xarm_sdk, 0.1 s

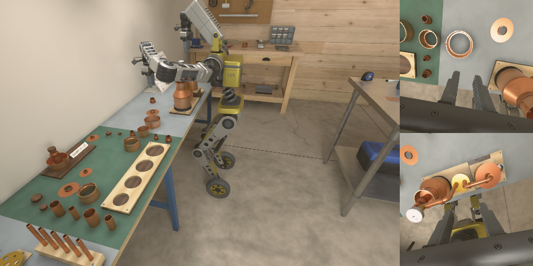R 280 -119 399, 0 1 -100, -9 -100 0, 46. L 387 270 278, 0 0 -100, -6 -100 0, 25. Base. Camera -195 1324 720, 22 -79 -57, -97 -25 -2
right.set_servo_cartesian([280.2, -119.2, 398.6, -179.7, 0.3, -5.1])
right.set_gripper_position(359)
left.set_servo_cartesian([386.8, 269.7, 277.9, -179.8, -0.1, -3.5])
left.set_gripper_position(193)
base.move(0.0, 0.0, 0.0)

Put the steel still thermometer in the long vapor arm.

finish()
